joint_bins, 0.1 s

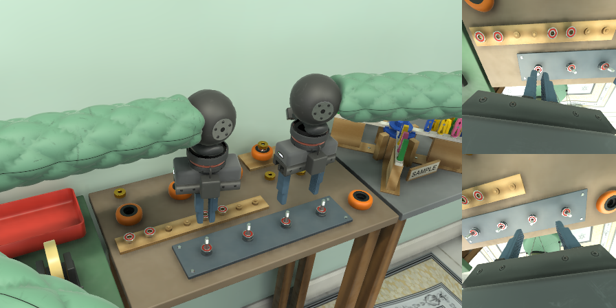R joints 95 17 -90 111 95 -90 72, 602 140 92, 0 0 -100, 38 -93 0, 66. L joints 120 70 -118 134 98 -84 67, 542 327 91, 0 0 -100, 11 -99 0, 11. Torso joints 464. Camera -79 365 667, 81 -10 -57, -9 -99 6

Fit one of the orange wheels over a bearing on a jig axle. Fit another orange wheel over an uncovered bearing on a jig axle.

128 136 128 130 128 127 122 153 127 125 128 118 129 129 127 117 127
